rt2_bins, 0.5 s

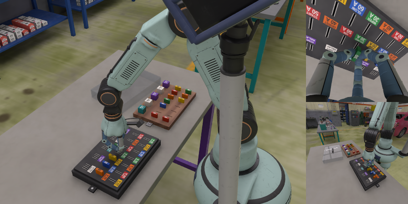R 347 154 77, -1 -1 -100, 0 100 -1, 3, tips 0 -12 145, 5 7 142, -5 7 143. Base. Camera -170 766 904, 40 -68 -62, -86 -51 0

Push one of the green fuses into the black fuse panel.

0 129 127 120 128 128 128 173 128 128 128 128 128 128 128 128 128 128 128 128
